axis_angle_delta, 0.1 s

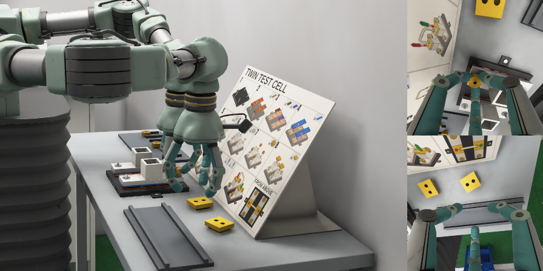R 411 -380 100, 0 1 -100, -61 -79 -1, 55, tips 0 -35 146, 31 17 147, -31 18 147. L 448 -126 48, 0 0 -100, -68 -74 1, 18, tips 0 17 145, 14 -8 145, -16 -8 146. Base. Camera 10 -1537 535, 32 91 -27, 95 -32 4

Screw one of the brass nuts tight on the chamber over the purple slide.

right position: 0.0 0.0 0.0; gripper: 5.5; thumb: 0.0 0.0 0.0; index: 0.0 0.0 0.0; middle: 0.0 0.0 0.0
left position: 0.0 0.2 0.1; rotation: 0.05 0.05 1.00 1.0; thumb: 0.0 0.2 0.0; index: 0.2 -0.1 0.0; middle: -0.2 -0.1 0.0
base: 0.0 0.0 0.0
